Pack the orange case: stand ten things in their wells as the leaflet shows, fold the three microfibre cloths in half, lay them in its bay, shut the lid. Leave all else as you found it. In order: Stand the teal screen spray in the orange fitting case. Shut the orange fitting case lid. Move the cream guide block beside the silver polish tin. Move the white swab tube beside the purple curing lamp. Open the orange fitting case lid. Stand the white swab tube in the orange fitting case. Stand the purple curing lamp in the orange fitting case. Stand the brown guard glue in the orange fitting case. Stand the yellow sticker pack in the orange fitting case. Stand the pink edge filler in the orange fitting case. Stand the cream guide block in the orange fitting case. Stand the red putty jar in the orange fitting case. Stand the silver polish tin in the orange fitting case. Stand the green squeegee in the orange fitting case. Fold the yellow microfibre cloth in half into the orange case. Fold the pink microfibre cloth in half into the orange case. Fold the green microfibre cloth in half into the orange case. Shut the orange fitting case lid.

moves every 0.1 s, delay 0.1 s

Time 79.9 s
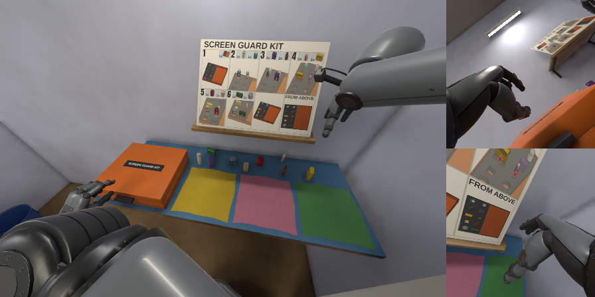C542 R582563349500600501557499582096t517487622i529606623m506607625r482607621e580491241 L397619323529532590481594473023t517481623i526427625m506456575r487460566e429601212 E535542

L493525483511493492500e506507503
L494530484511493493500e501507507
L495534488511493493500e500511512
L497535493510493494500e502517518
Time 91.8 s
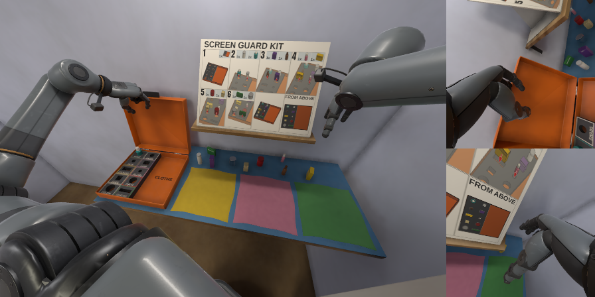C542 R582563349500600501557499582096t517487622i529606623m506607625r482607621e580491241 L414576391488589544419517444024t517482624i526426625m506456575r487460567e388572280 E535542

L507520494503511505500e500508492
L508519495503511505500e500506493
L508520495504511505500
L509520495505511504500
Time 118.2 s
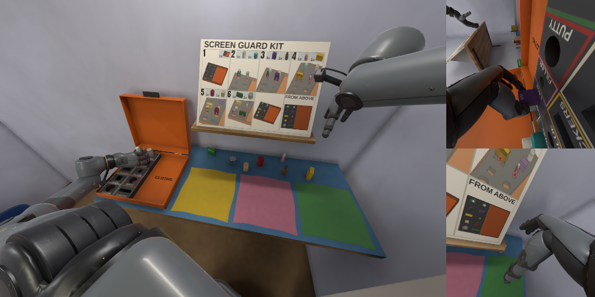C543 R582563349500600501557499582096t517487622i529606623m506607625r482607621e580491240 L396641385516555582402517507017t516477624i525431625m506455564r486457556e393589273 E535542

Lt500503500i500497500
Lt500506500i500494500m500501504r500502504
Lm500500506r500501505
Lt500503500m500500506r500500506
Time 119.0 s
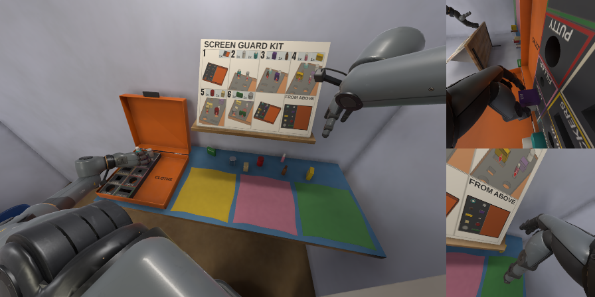C543 R582563349500600501557499582096t517487622i529606623m506607625r482607621e580491240 L396641385516555582402517507026t516483624i526424625m506456573r487459565e393589273 E535542

hold
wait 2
L500496497
L499488493
L499483491
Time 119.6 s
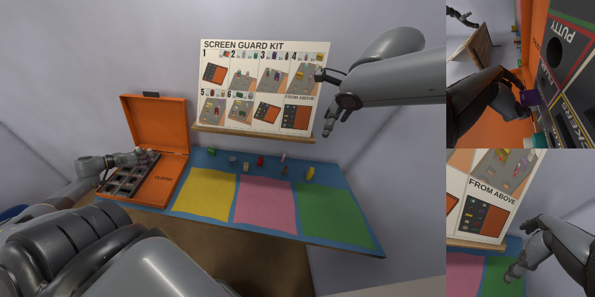C543 R582563349500600501557499582096t517487622i529606623m506607625r482607621e580491240 L396639383515555582402517507026t517483624i526424625m506456574r487460566e392587270 E535542

L502482491502500500500
L512484491503500500500
L524486490504500500500e499501477
L536487489504500500500e502504473
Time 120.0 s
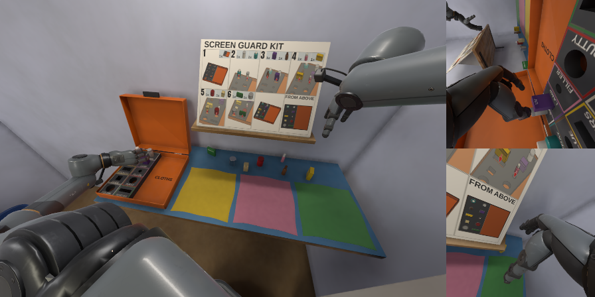C543 R583563349500600501557499582096t517487622i529606623m506607625r482607621e580491240 L402632379515552584402517508026t517483624i526424625m506456574r487460566e390585262 E535542

L545489488504500501500
L550492488504500501500
L551494488505500500500
L549497489504500500500
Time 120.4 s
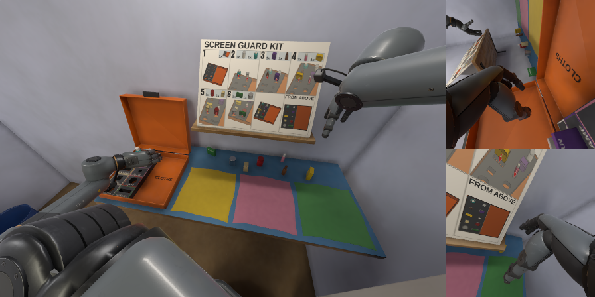C542 R582563349500600501557499582096t517487622i529606623m506607625r482607621e580491241 L422628374514546588401515508026t517483624i526424625m506456574r487460566e392588252 E535542

L546499491502500500500
L543500492
L542501492500499499500
L542501492
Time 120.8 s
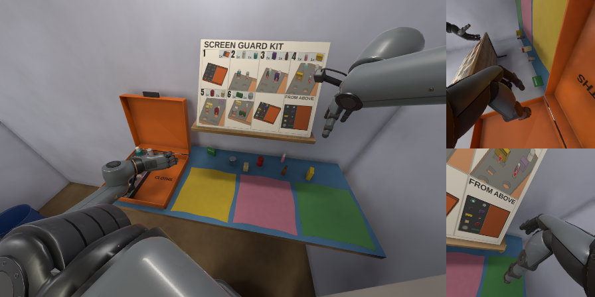C543 R582563349500600501557499582096t517487622i529606623m506607625r482607621e580491241 L442628371513545588401515507026t517483624i526424625m506456574r487460566e394590249 E535542

L542501492
L542501492500499500500
L542501492
L542502492
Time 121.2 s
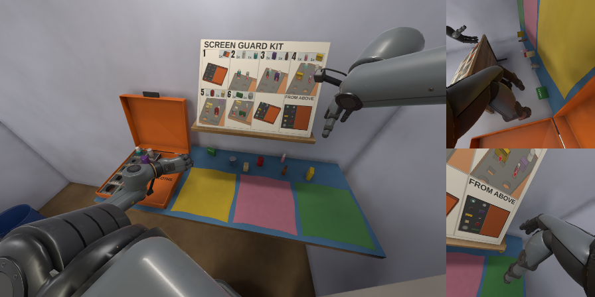C542 R582563349500600501557499582096t517487622i529606623m506607625r482607621e580491241 L458628368512545589401515505026t517483624i526424625m506456574r487460566e395592249 E535542

L542502492500500500500
L542502492500499500500
L542502492499499500500
L542502492499499500500
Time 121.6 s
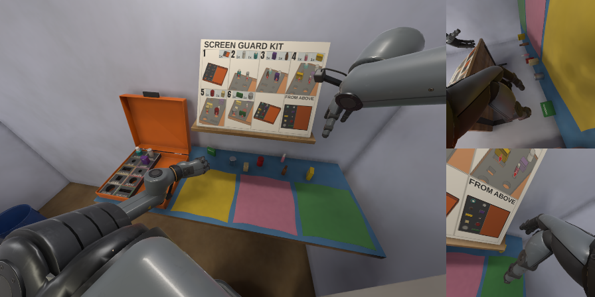C542 R582563349500600501557499582096t517487622i529606623m506607625r482607621e580491241 L479629364510545589401515504026t517483624i526424625m506456574r487460566e395594258 E535542

L542502492
L543502493
L543501493500500500500
L542501493
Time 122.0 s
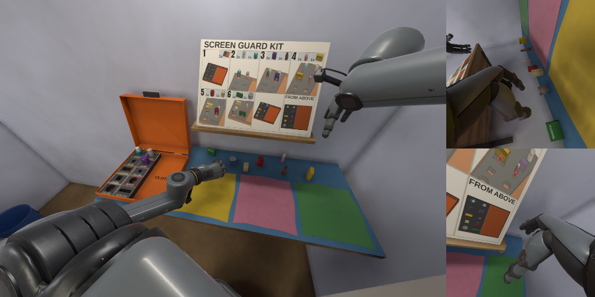C543 R582563349500600501557499582096t517487622i529606623m506607625r482607621e580491241 L498630361509545589401515503026t517483624i526424625m506456574r487460566e397596273 E535542

L541502494499501500500
L542502495499503500500
L543503497
L543503499499503500500e526512533
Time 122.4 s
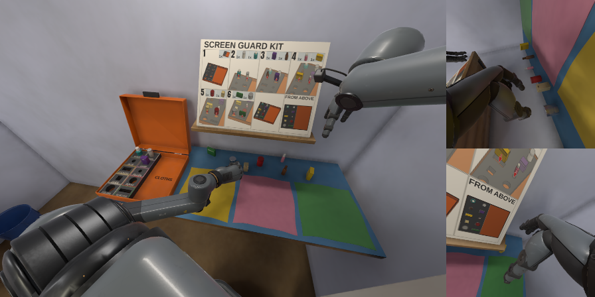C542 R582563349500600501557499582096t517487622i529606623m506607625r482607621e580491241 L516631359511546588401514504026t517483624i526424625m506456574r487460566e405601287 E535542

L543502500499503501500
L543502501500503501500
L542503501499503500500
L542503502499503500500
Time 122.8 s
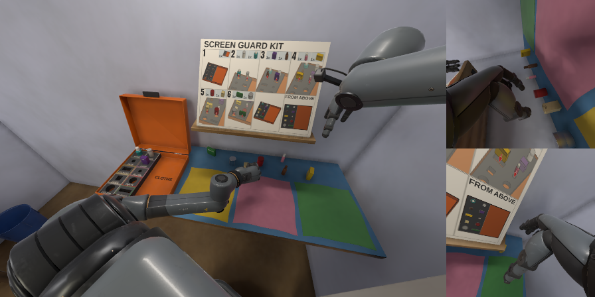C543 R582563349500600501557499582096t517487622i529606623m506607625r482607621e580491240 L535633360514546588401513508026t517483624i526424625m506456574r487460566e419607299 E535542

L542503503499503500500
L543504503
L543504503497500499500
L545505503494499498500
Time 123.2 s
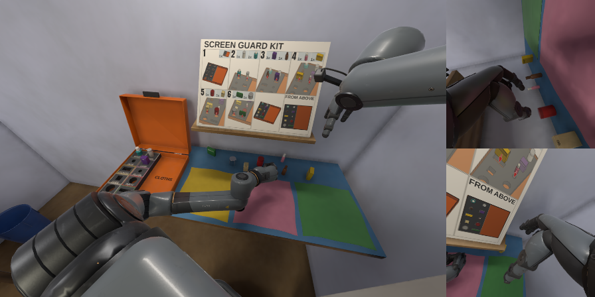C543 R582563349500600501557499582096t517487622i529606623m506607625r482607621e580491240 L554634361515548586401514510026t517483624i526424625m506456574r487460566e436612306 E535542

L548505504492497497500
L546506506492496496500
L539507509492496496500
L529509513493497497500
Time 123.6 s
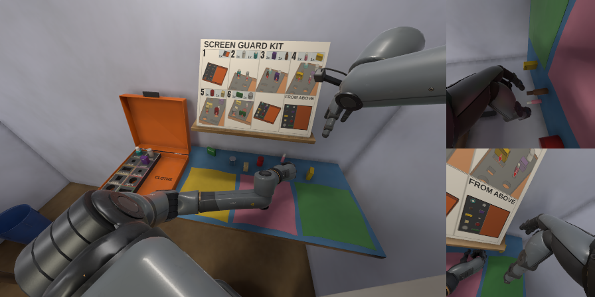C542 R582563349500600501557499582096t517487622i529606623m506607625r482607621e580491241 L573638364513557581402519503026t517483624i526424625m506456574r487460566e457615308 E535542

L517510517495498498500
L508509517
L503508515
L501505510
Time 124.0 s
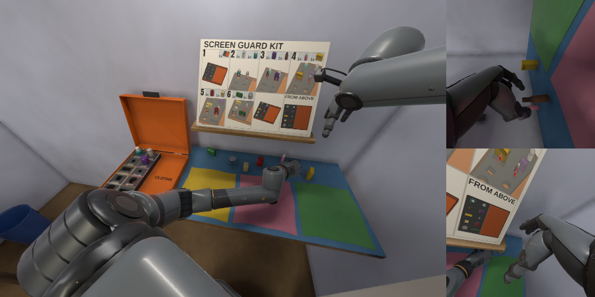C543 R582563349500600501557499582096t517487622i529606623m506607625r482607621e580491240 L579642371513560579402521500026t517483624i526424625m506456574r487460566e464614309 E535542

L500503504
hold
hold
L501500500t500496500i500504500
L502501500t500494500i500507500
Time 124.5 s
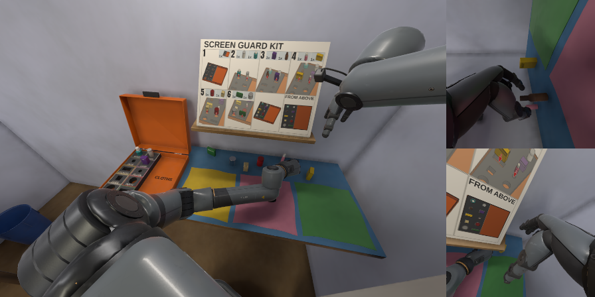C542 R582563349500600501557499582096t517487622i529606623m506607625r482607621e580491241 L579642372513560579402521500026t517483624i526424625m506456574r487460566e465614309 E535542

hold
Lt500495500i500507500
Lt500495500i500507500
Lt500495500i500507500
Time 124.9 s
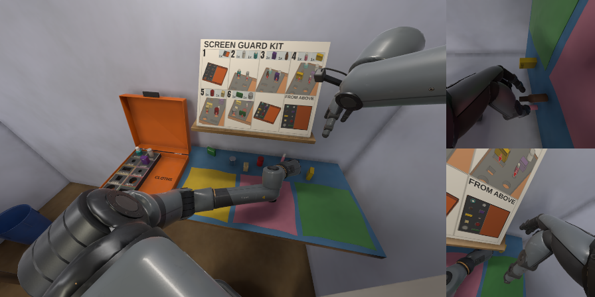C543 R582563349500600501557499582096t517487622i529606623m506607625r482607621e580491240 L579643372513560579402521500017t517477624i525432625m506456574r487460566e465614309 E535542

Lt500495500i500507500
Lt500495499i500507499
Lt499494499i499507499
Lt500495500i500506500
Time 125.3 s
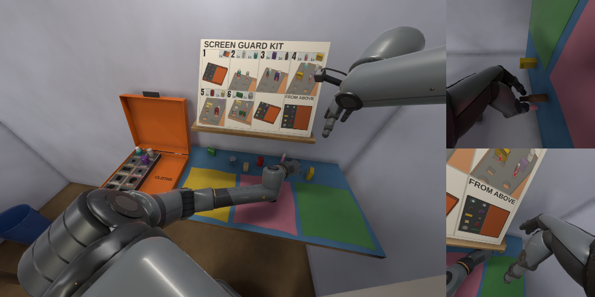C543 R582563349500600501557499582096t517487622i529606623m506607625r482607621e580491240 L579643372513560579402521500006t517471624i525441625m506456574r487460566e465614309 E535542

Li500505500
Lt501500500i500501499
Lt501496498i500505497m500500499r500500499
Lt501494498i500505497m500500497r500500497
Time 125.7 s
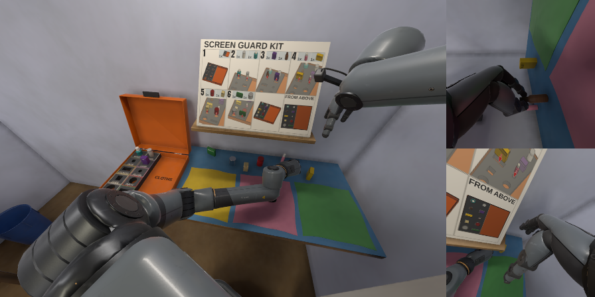C542 R582563349500600501557499582096t517487622i529606623m506607625r482607621e580491241 L579643372513560579402521500002t517469624i524444625m506456574r487460566e465614309 E535542

Lt500492498i499506498
Lm500500497r500500497
Lt501494499m500500497r500500497
Lm500500497
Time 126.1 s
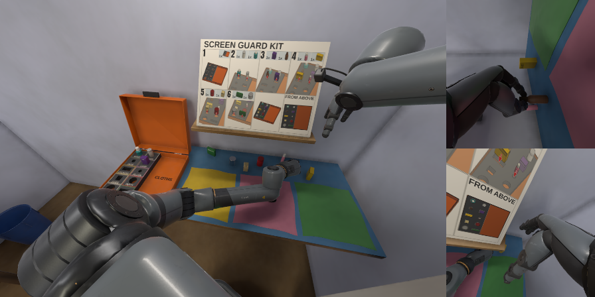C543 R582563349500600501557499582096t517487622i529606623m506607625r482607621e580491240 L579643372513560579402521500001t516467623i524445625m506456572r487460563e465614309 E535542

Lm500500497r500500497
hold
L500499499m500500497r500499498
L499494494
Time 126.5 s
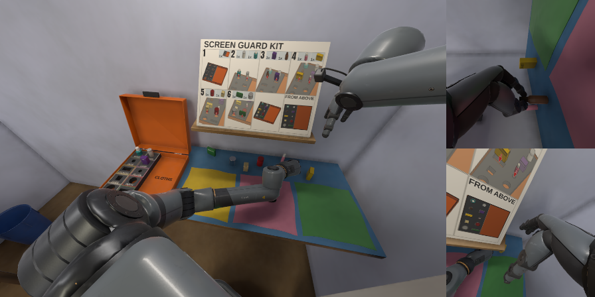C543 R582563349500600501557499582096t517487622i529606623m506607625r482607621e580491240 L579643372513560579402521500001t516468623i524445625m506456568r487460560e465614309 E535542

L496490489e492499503
L492489486501500499500t502494498m500500499r500499499
L487490484502501499500
L479490483502501498500
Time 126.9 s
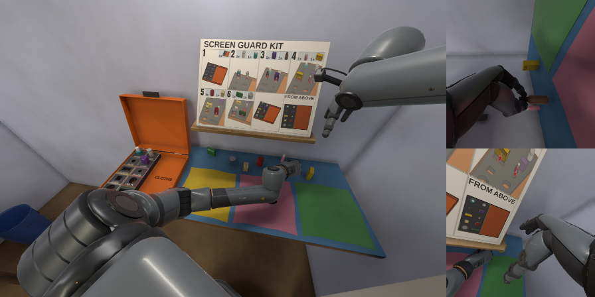C543 R582563349500600501557499582096t517487622i529606623m506607625r482607621e580491240 L577639367514559579402522501001t516467623i524445625m506456566r487459558e460615308 E535542

L471491483503502498500
L464493485504502498500
L460494488504501497500
L458495491503501497500
